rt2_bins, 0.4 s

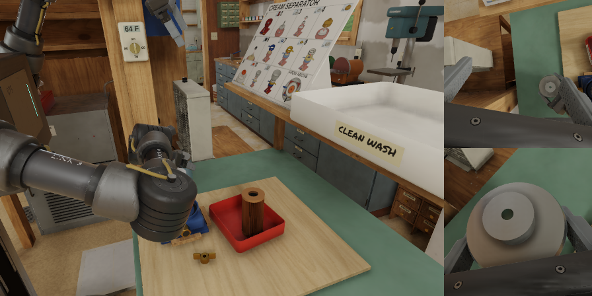R 508 -2 95, 57 54 -62, 69 -72 0, 95. L 563 25 505, 49 15 -86, -33 -88 -34, 110. Base. Camera 351 -792 521, 34 84 -42, 92 -38 -3

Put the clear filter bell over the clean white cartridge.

0 128 128 135 128 128 128 51 128 128 128 128 128 128 0 128 128 128
